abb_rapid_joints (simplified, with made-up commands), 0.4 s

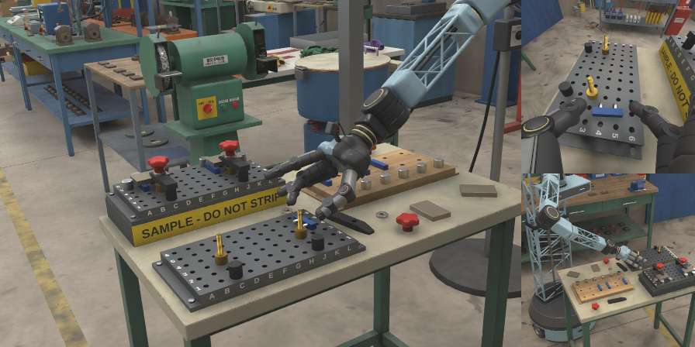R joints 46 101 49 105 -5 3 -22, 630 238 71, 21 81 -55, 97 -25 0, 70, tips 0 -48 176, 30 124 157, 0 45 178, -30 124 157. Torso joints 841. Camera -29 1169 570, 60 -72 -35, -78 -63 -6
MoveAbsJ [45.9,101.4,49.1,105.3,-5.5,3.4,-22.3], v10, fine, tool0;
g_MoveTo 70.0;
Set_thumb [0.0,-47.9,176.4];
Set_index [30.3,124.3,157.1];
Set_middle [0.0,45.4,178.4];
Set_ring [-30.3,124.4,156.8];
Set_torso [840.8];

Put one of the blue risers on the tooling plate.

MoveAbsJ [45.6,103.3,48.6,103.1,-1.2,4.0,-27.9], v50, fine, tool0;
g_MoveTo 69.8;
Set_thumb [0.0,-48.2,176.4];
Set_index [30.3,124.6,156.8];
Set_middle [0.0,46.0,178.6];
Set_ring [-30.3,124.4,156.7];
Set_torso [842.0];
